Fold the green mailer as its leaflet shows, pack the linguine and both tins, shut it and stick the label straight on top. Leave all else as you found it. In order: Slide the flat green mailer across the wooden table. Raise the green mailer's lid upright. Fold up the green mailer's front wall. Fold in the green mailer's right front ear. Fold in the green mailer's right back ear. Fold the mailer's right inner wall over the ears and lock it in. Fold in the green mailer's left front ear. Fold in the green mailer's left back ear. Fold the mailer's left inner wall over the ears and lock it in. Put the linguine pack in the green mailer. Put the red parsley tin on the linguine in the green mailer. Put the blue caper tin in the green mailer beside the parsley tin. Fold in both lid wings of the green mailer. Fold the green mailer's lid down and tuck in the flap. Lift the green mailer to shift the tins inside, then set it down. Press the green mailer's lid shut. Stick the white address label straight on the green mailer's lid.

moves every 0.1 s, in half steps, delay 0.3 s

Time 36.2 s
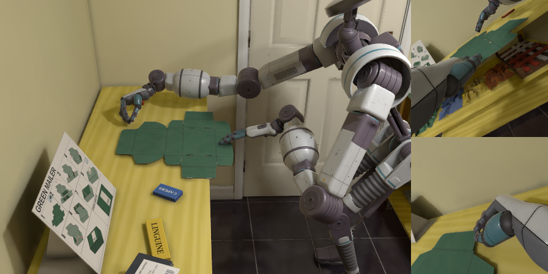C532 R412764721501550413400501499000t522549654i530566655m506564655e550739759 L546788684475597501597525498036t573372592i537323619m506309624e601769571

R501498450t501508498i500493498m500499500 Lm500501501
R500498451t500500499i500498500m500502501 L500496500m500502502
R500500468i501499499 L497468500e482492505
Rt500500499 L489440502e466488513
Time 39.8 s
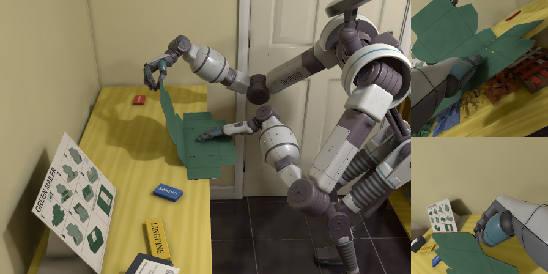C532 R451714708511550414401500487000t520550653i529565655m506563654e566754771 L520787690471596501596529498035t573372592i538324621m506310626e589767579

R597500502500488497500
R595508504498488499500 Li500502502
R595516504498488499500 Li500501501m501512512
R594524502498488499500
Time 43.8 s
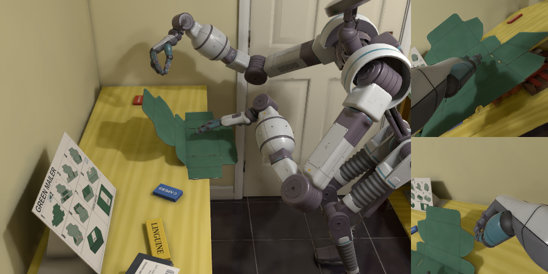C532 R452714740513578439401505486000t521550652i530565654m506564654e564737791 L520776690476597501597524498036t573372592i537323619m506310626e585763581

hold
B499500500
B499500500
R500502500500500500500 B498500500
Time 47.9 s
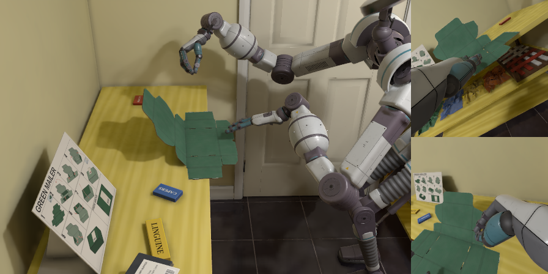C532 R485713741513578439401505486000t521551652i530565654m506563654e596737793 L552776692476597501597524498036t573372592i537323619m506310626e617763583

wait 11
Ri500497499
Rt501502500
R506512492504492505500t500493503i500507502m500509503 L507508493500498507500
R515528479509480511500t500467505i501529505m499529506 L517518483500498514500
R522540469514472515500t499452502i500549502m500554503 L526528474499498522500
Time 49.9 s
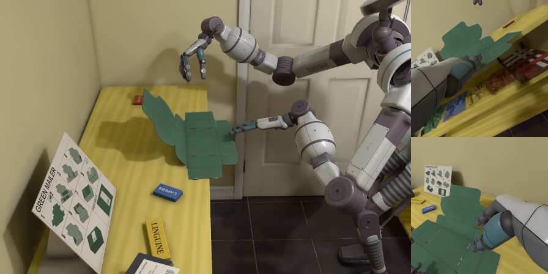C532 R490722735515586451406497466096t521500655i530613658m505618658e598740793 L557781686460592500592540500036t573372592i537323619m506310626e625766576

R515544464514470515500 L518564481498498516500e544510479
R510542461516470516500t500499500m500502499 L510568490499498509500e534512490
R507544459516468516500 L505562496e522510496
R503544458514468515500 L501550498500500500500e514508500
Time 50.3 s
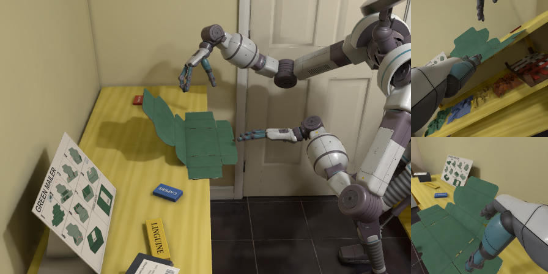C532 R493731730515591462415492447119t521486652i529629654m506630655e599743791 L561791682448586499586552502036t573372592i537323619m506310626e636768569

R498544454514470515500 L500540500e510506500
R493544451514470515500 L500524500
R492542448516470516500 L500510500
R491544450516470516500
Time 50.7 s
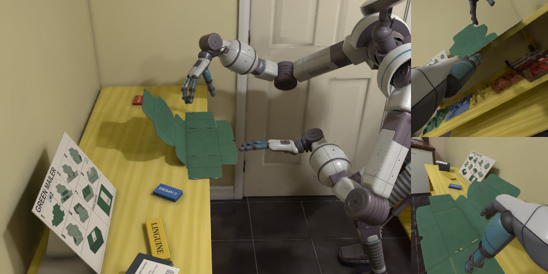C532 R493742720510597477433490426119t521486652i529629654m506630654e597744787 L561803681447585498585553502036t573372592i537323619m506310626e639769569

R490544449514470515500
R490544449513470516500
R490544449515470518500
R492544448516470516500
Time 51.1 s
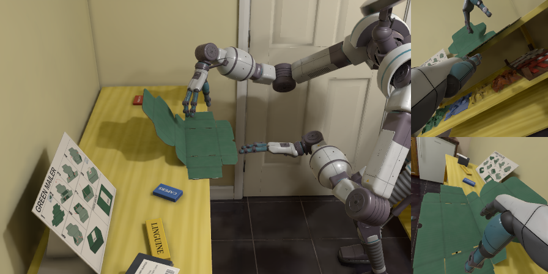C532 R492750711504599488450492414119t521486652i529629654m506630654e594743781 L561803681447585498585553502036t573372592i537323619m506310626e640770569

R492544448516470516500
R492542453514472515500
R491538457512474514500
R494524471508482510500
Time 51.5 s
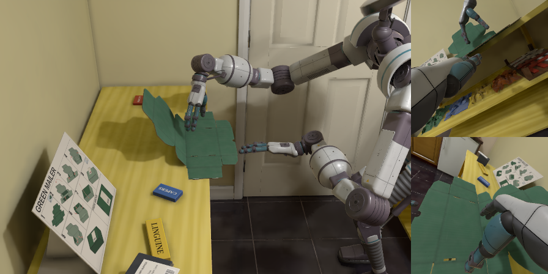C532 R489759700494600499472498404119t521486652i529629654m506630654e590743774 L561803681447585498585553502036t573372592i537323619m506310626e640770570

R499510487
hold
hold
hold
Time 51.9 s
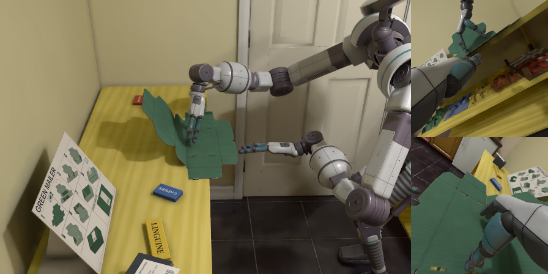C532 R487765694486599504485502401119t521486652i529629654m506630654e588743769 L561803681447585498585553502036t573372592i537323619m506310626e640770569

hold
hold
hold
hold
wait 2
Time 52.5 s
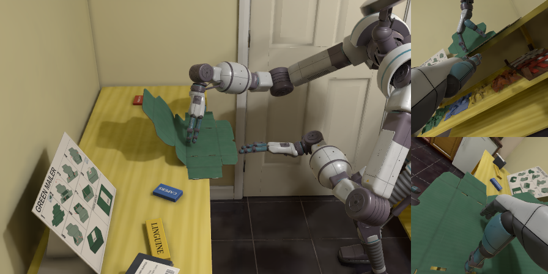C532 R488765694486599504485502401119t521486652i529629654m506630654e588743770 L561803681447585498585553502036t573372592i537323619m506310626e640770569

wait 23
R500512500 L484500498
R502524501 L470500498
R502530501 L460500498
R499528502 L458502497e479490502
R499528502 L462500498e479490502
R500528500 L471496499e484492501
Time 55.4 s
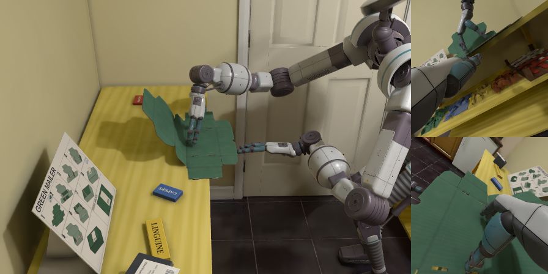C532 R488769694486599504485502401119t521486652i529629654m506630654e590744770 L556803681447585498585553502036t573372592i537323619m506310626e638769570

R502528501 L486476500502500497500e486492500
Ri501500500 L497452500502500494500e483488496
L503442500501500488500e480486498
Rm501499502 L504440501499500484500m500499498e476484500
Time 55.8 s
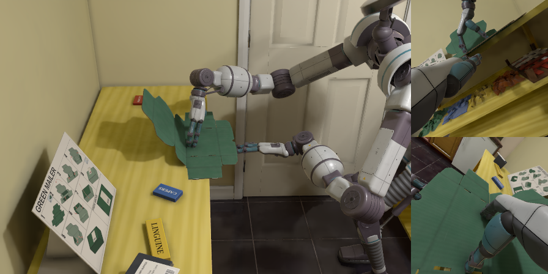C532 R488771694485599502485499401119t521486652i529630653m505631653e591746770 L550802681447585498585553502036t573372592i537323619m506310626e634767570

Rt502501501 L500438500500500483500m500498498e469482503
Ri502500500 L493436500501500481500m500498497e462480505
R499530502t503502501 L484436498501500478500e456478511
Rm501500501 L477438498499500477500i500500501m500496494e451476514
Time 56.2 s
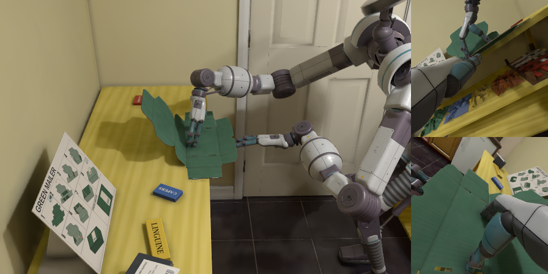C532 R488770694485599502484499401119t520485651i529630653m505630654e591745770 L552791681456590499590544502034t573372592i537323619m506314630e629764570

L467442499498500474500m500495494e447472519
Rt504502501i502500500m501500501 L455446498500500473500m501493492e445470522
L446454496501500471500m502492491e444468524
Rm502500501 L441464497499500470500e444468527
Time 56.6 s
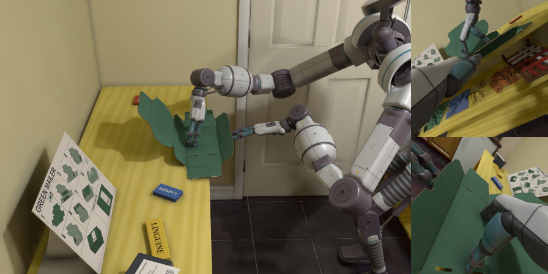C532 R488770694485599502484500401119t520486652i529630653m505630654e591746770 L550777681473596499596527502032t573372592i537323620m505317632e620759573

L436480497500500473500i500500499m503490489e453472525
Ri501498500m503499501 L439496496501502478500m502490488
Ri501496501m504499501 L453516497500502486500m501492490
Rt504500500i501495501 L472520498m501494493
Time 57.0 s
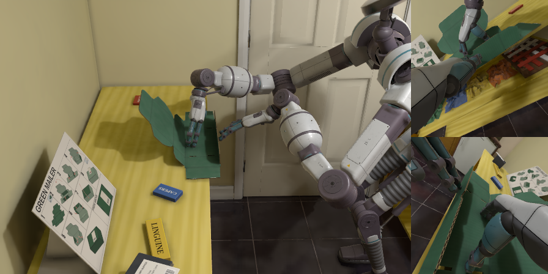C532 R487771694484599502484499401119t521487652i530630653m504631654e591746770 L541769680492600500600508503033t573372592i537323620m506316631e609753578

Ri500491503m505498501 L501502498m501494493
Ri500489503 L527482500m501495494
Ri500488504 L545478502m501495494
Ri500489503m504498501 L557486503m501499499e506504495
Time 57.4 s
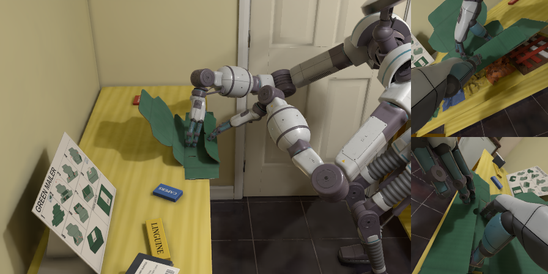C532 R487771694484599502484499401119t521487652i530629653m504632654e591746770 L535770680499600500600501502037t573372592i537323619m507308622e607752580

L559504503m500502503e513510492
Ri500490502 L556514500m500503504e520512489
R502522504t504503501i500490502 L538496480m500502502e518500478
R500520503 L516464457501500498500m499504505e511482464
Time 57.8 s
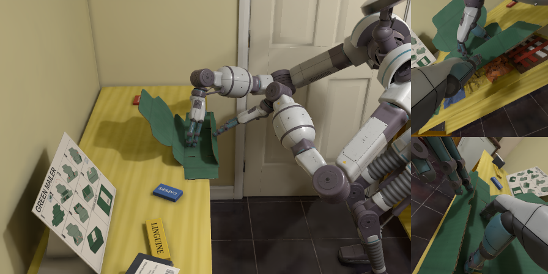C532 R487770694485599501484498401119t521485651i530626655m506630655e591746770 L546766680499600500600501502039t573372592i537323619m507304617e609753578

R500516503t503504501i500489502 L489452443507500497500e513474450
R500512503 L468456441511502498500e518474444
R498512503507502497500i500488503m501499501 L452464444516502499500m500502503e522474445
R495514504507504497500t501504501 L442470447517502500500m500501502
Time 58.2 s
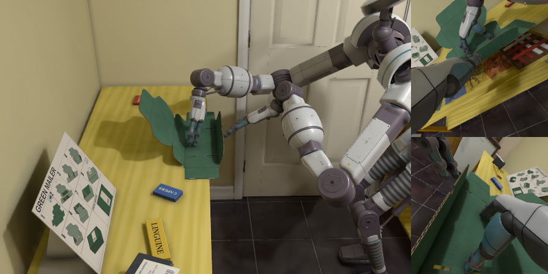C532 R488770694485599501485498401119t523485651i530625655m507630655e591746770 L553762675499600501600501502037t573372592i537323619m507308623e612751571

R492514504507504497500t500504501i499489502m499500500 L438472449520502499500m500501501
R492514504507506497500t499504501i499490502 L439474447520502499500
R492516504506506499500t498501500m498501499 L439474447519502501500
R492514504506506499500t498498500m498501499 L441474449519502501500
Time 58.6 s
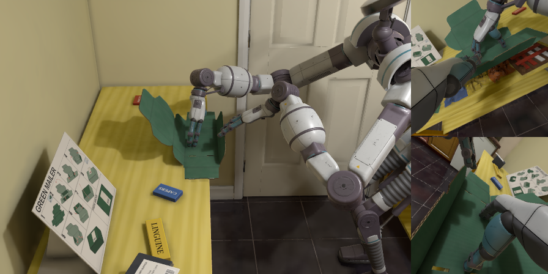C532 R487770694486599501483499401118t524487652i531622656m508629656e590745769 L543754664500599512600500500036t573372592i537323619m506310626e617746560

R495502504t498497499i499494501 L445476454517500500500
R496486502t499497500m499501500 L448478459514500500500
R497474500i500497500 L458482466512502501500
R500466500i500508498 L471486475512502501500
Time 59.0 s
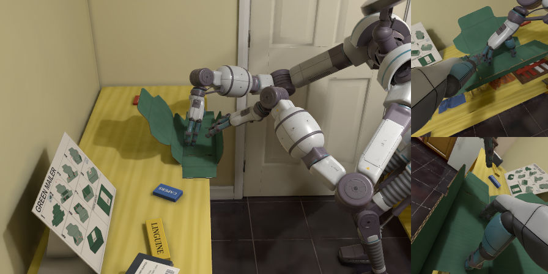C532 R486770695486599501480499402116t522488652i530619656m506629655e590745769 L531748653501597526600500498036t573372592i537323619m506311626e621743554

R502478501i501514497 L488492486
Ri501513497 L496498495
Ri501508498
hold
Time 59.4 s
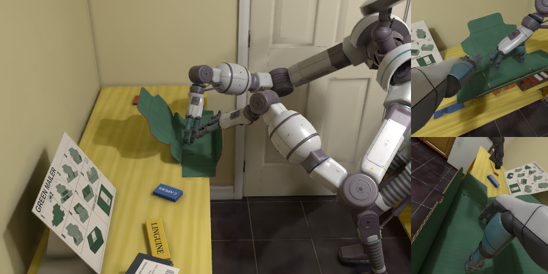C532 R486765695487599504479501402118t521486652i529618656m506630655e588743769 L523744647502594534600500497036t573372592i537323619m506311626e622741552

R498500499
hold
hold
hold
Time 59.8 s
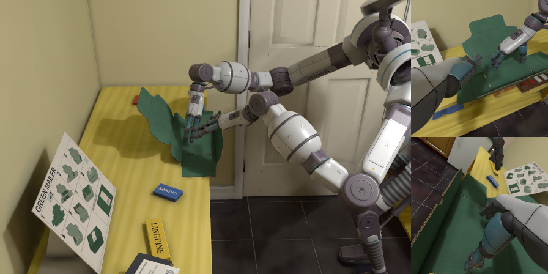C532 R486764695487599504479501402119t521486652i530630654m506630655e588742769 L522744647501594534600500497036t573372592i537323619m506311626e622741552

hold
Li500501501
Lt516513508i498508510m500505505
Lt527546529i496519519m500519516
Lt512582550i494538529m499537524
Lt467607555i494538525m499542522
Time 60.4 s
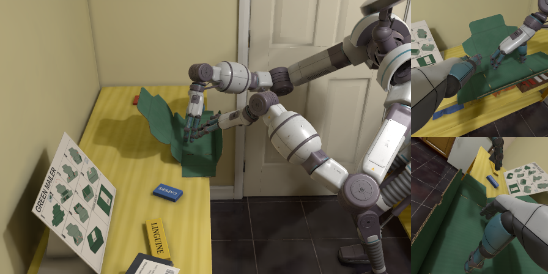C532 R486764695487599504479501402119t521486652i530630653m506630655e588742769 L523744647501594534600500497035t573373592i537323620m506311626e622741552

Lt427600535m499537513
Lt439564514i498514506m500524506
Lt460533498m500513502
Lt485513496
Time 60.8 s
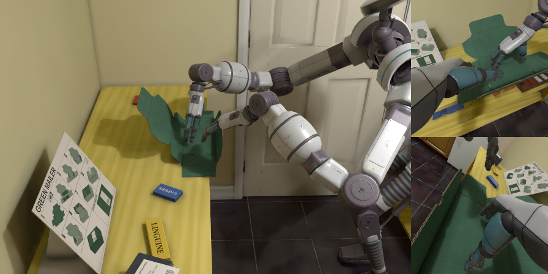C532 R486764695487599504479501402119t521486652i530630653m506630655e588742769 L523744647501594534600500497087t578463648i531361650m506351651e622741552

hold
Lm500501500
hold
hold
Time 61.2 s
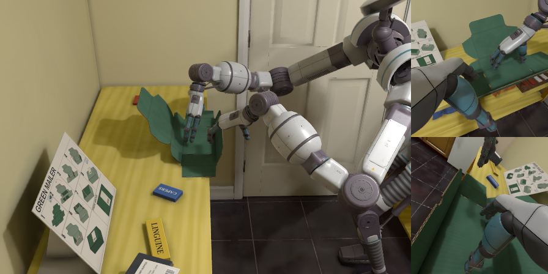C532 R486764695487599504479501402119t521486652i530630653m506630655e588742769 L523744647501594534600500497119t524512652i530370653m506369655e622741552

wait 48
R503488517498504499500t500506502i500496501m500499500 L487500518495514504500t499496501i500503501m500501500e481490506
R503480534498510496500t500509502i500492501m500496500 L474498533491528506500t499490502i500509502m500504500
R504480549496518495500t500512501i500490501m500492500 L467496543488532506500t500489502m500508500
R508486552493524493500t500512500i500490500m500490500 L467498543488532506500t500492501m500510500
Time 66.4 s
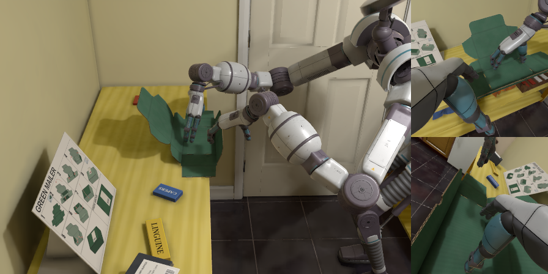C532 R486763697487599504477501403119t522488653i530627654m506630655e588743770 L521744649502595532599502490119t522512652i530372654m506370655e621741552

R512490552492526490500t500510500i500490500m500489500 L468500541487534508500i500503500m500505500
R511490550492526490500t500510500i500489500m500489500 L470498540489534509500i500503500m500505500
R511492550492526490500t500510500i500489500m500489500 L471496541490534508500t500499500i500499500m500501500
R510492551492528490500t500511500i500489500m500489500 L470498540490534508500t500493501i500503501m500503500
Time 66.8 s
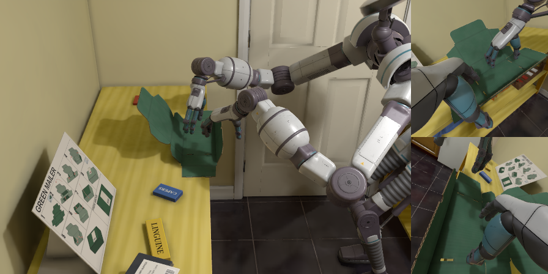C532 R488760706493600502463499407096t522502653i530615655m506620655e592744777 L515744657504597523595504469103t521502654i530379655m506379655e611738559

R511494550492528490500t500510500i500490500m500489500 L468498541490534508500t500501500i500501500m500501500
R511494550494528491500t500503500i500495500m500489500 L470498540488532506500t500497500
R511492550494526491500t500502500i500496500m500495500 L471498541488532506500t500493500i500503500m500503500
R512494552492526490500t500502500m500496500 L471498541490534508500t500488501i500505501m500504500
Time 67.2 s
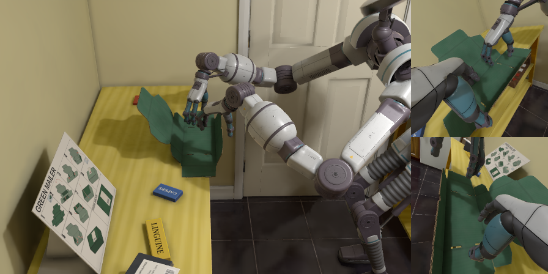C532 R490758717500600497445497417070t522514654i530602655m506606655e597746784 L508744665503599514584505445097t521499654i529382656m506381655e602735566

R511492550491526491500 L471498541490534508500t500504499i500499499m500500499
R513494548493526493500t500501500i500498500 L470498540489532509500t500509499m500498500
R515496545494528491500t500506499i500495499m500496499 L471504541487532508500
R516496540492528490500t499500500i499500500m500499500 L472512539488532506500
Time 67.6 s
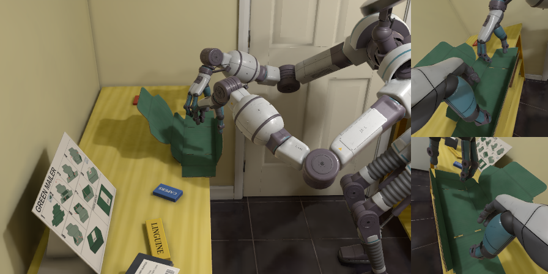C532 R493757727505599491429497429062t522516654i530598655m506599655e603748790 L502743673501600505567503426087t521492654i529386656m506384654e593730576

R517498534491528491500t499500500i500502500 L475536536491530506500
R518502527492526494500 L479562529494524505500
R521506519492526494500m500501500 L487584515495514504500e505522518
R525506513492528494500 L495588504e514528505
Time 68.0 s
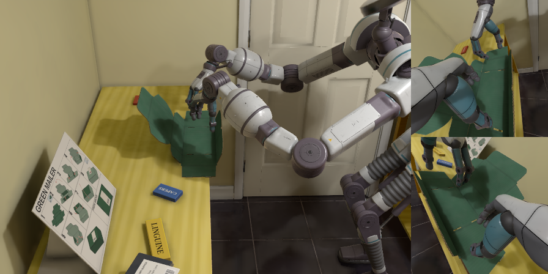C532 R497756736509598483416498446059t521518653i530597655m506597655e609751795 L496747681496600497548499412100t521502653i530382654m506382654e586727586

R528508505492528494500 L501578498
R531512497492528497500 L503558500
R532512493492528497500 L500538500
R531514490492526497500 L499524502
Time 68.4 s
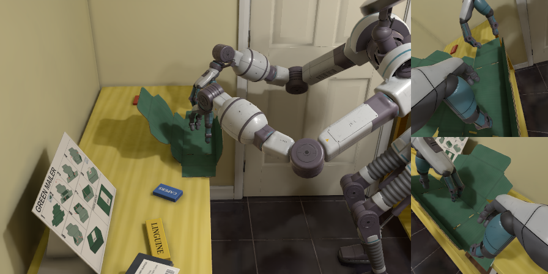C532 R503757738508596474406499467060t521518653i530598655m506598655e616756798 L494765683495600495542498409100t521502653i530382654m506382655e588733588

R530514489492526497500 L500516500
R528518488492526497500 L501522498
R514536480495516497500
R494548477498506499500 L500520500
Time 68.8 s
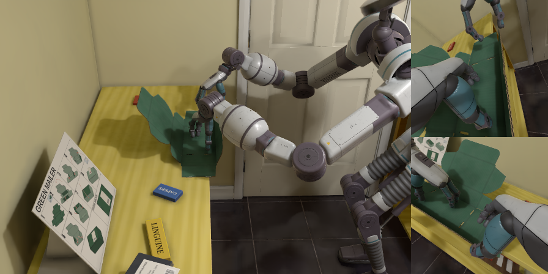C532 R509760736504594467401499487060t521518653i530598655m506598655e625762798 L494769683494600497542500409100t521502653i529381654m506382654e589735589

R470534484
R451510493 Li501501500
R445492495 Li501501501
R445490491
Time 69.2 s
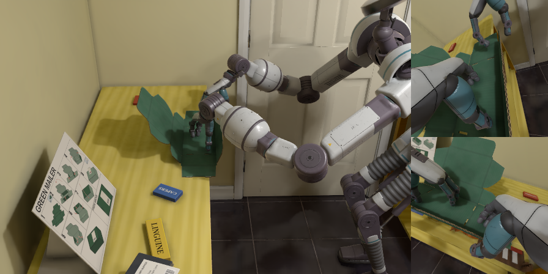C532 R507767732503594466400500492060t521518653i530598655m506598655e627767795 L494769683493600498542501409101t521503653i529382654m505382654e590736588

R448490483
R454488475t501502500 Lt500499500
R464488465 Li502501500m501500500
R475492456
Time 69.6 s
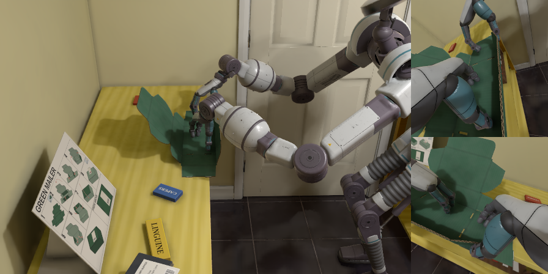C532 R497764730503594466400500491062t520516653i530598655m506598655e618763790 L494769683493600498543501410101t521503653i529382655m506382654e590736588

R487498449500500500500
R496502446t502502500 Lt500499501
R508506447
R513508458
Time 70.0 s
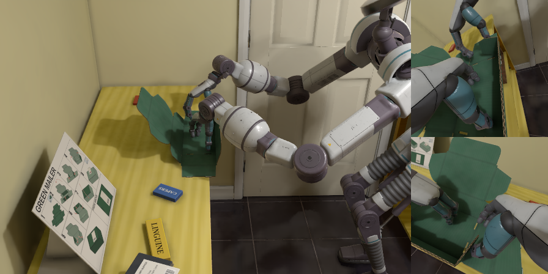C532 R492762721503594466400500491061t520517653i530598655m506598655e612761783 L494769683493600498543501410101t522503653i530382655m506382654e590736588

R500504510 Lt499499500
R486498568t502501500 Lm500500501
R483496603t501500500 Lt500499500i500503500m500501500
R491500606t500499500 Lt500495501i500505501m500503500
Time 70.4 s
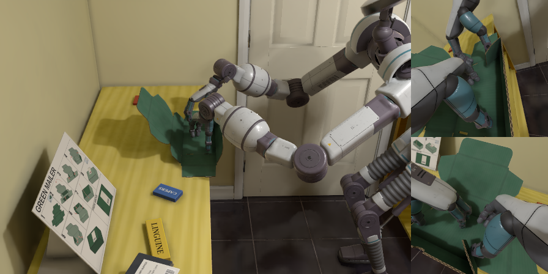C532 R494763715503594466400500491059t522519653i530598655m506598655e611763780 L494769683493600498543501410100t522502654i530381654m506381654e590736588

R495504604t499499500 Lt500494501
R491506596 Lt500495501i500504501
R458512570t499499500 L501520498t500496500m500501500
R423520536 Lt500497500
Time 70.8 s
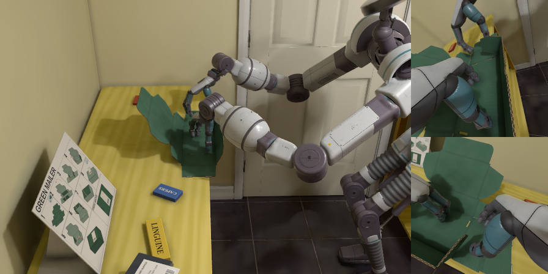C532 R492762736503594466400500491059t522519653i530598655m506598655e615760791 L494769683493600498543501410099t521502654i529382654m506383654e590736588

R407526503 Li501503500
R413526478 Lm500499500
R445516454 Lt500499500i501502500
R481506437 Li501502501
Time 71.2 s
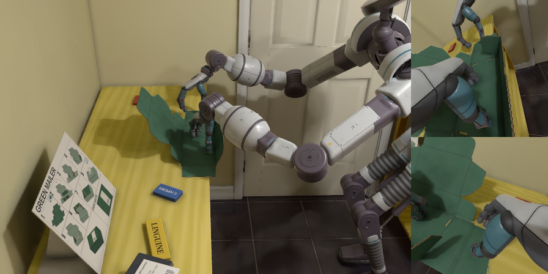C532 R479766746504594465400501491060t521518653i530598655m506598655e608754790 L494769683493600498543501410098t521501654i529382654m506384654e590736588

R518502454
R539500479 Li501501501
R546494493i500499500 Lt500501500
R547492489
